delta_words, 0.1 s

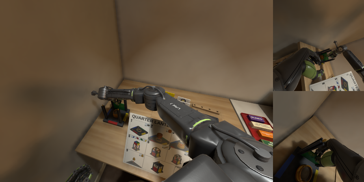R -137 590 524, 14 99 -2, 30 -3 95, 0, tips 14 40 124, 24 53 125, 6 54 125, -10 43 56, -22 42 51. L -202 529 95, 62 -8 78, 74 -26 -61, 26, tips 15 -27 124, 21 -67 125, 4 -67 126, -12 -68 122, -27 -70 109. Base. Camera 681, 0 66 75, 100 0 0

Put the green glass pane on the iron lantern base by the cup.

R right 0t500499500i500501500m500501500r500499500l500500500 L right 0 close 1t500500500i500500500m500500500r500501500l500500500 B500500500
